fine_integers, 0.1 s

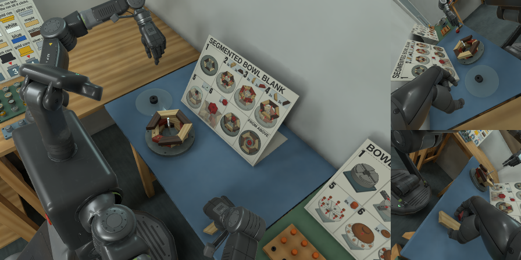R 304 -295 36, 11 -3 -99, -4 100 -3, 21, tips 15 22 124, 15 72 125, 6 44 74, -10 40 66, -21 39 59. L 486 342 163, 0 1 -100, 1 100 1, 22, tips 15 -21 124, 15 -73 125, 7 -44 74, -10 -40 66, -21 -39 59. Base. Camera 59 -530 931, 36 50 -79, 80 -59 -1
30422,-29532,3556,-590,30326,-436,2133,1501,2181,12414,1530,7245,12546,611,4384,7437,-1013,4024,6596,-2145,3919,5944,48598,34216,16331,-143,-31403,-139,2169,1511,-2143,12448,1522,-7264,12531,650,-4360,7412,-976,-4007,6581,-2145,-3874,5929,0,0,0

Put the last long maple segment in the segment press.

30407,-29493,2476,-581,30319,-434,2093,1512,2162,12415,1520,7237,12542,603,4389,7451,-1013,4027,6610,-2130,3919,5947,48582,34221,16336,-142,-31400,-131,2131,1530,-2205,12472,1480,-7174,12527,570,-4369,7370,-977,-4010,6551,-2099,-3886,5862,2,-1,-1
